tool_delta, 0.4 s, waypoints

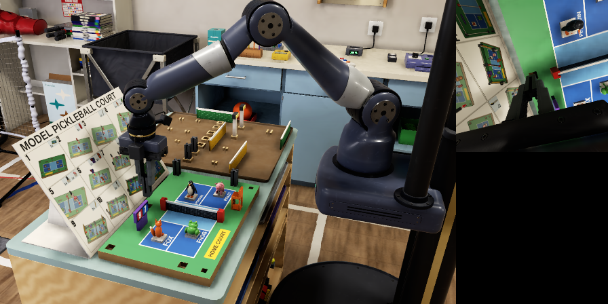R -203 555 958, 1 100 0, 95 -1 -32, 17. Base. Camera 656, 1 44 90, 100 -1 0

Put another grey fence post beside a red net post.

R494500519500499500483
